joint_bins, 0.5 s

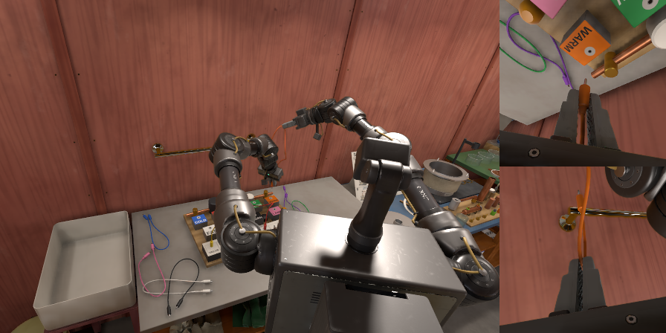R joints 114 -13 -104 31 -34 35 102, 732 176 464, 38 75 -54, -89 45 -1, 3. L joints 102 22 -118 69 -47 7 119, 738 198 156, 41 -19 -89, 41 91 -1, 11. Torso joints 718. Camera -417 213 922, 86 8 -51, 13 -99 7

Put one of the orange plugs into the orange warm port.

112 133 134 144 133 107 121 0 116 126 120 122 142 125 126 1 128
